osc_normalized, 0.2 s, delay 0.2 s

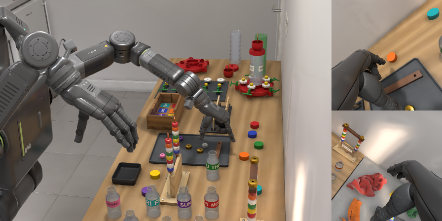R 436 -302 432, 0 0 -100, 100 0 0, 96, tips 15 -12 123, 21 106 124, 4 106 125, -13 107 122, -28 104 102. L 603 337 70, 0 0 -100, -100 1 0, 69, tips 15 11 123, 16 -102 125, 6 -43 79, -10 -40 66, -21 -39 59. Base. Camera 745 -1081 914, -20 87 -46, 98 20 -5

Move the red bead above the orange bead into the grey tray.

[0.000, 0.000, 0.000, 0.000, 0.000, 0.000, -1.00, 0.000, 0.000, 0.000, 0.000, 0.000, 0.000, 0.000, 0.000, 0.000, 0.000, 0.000, 0.000, 0.000, 0.000, 0.000, -0.041, -0.041, 0.062, -0.031, 0.000, 0.000, -0.13, 0.000, -0.088, 0.004, -0.011, 0.083, 0.004, 0.000, 0.000, 0.000, 0.000, 0.000, 0.000, 0.000, 0.000, 0.000, 0.000, 0.000, 0.000]
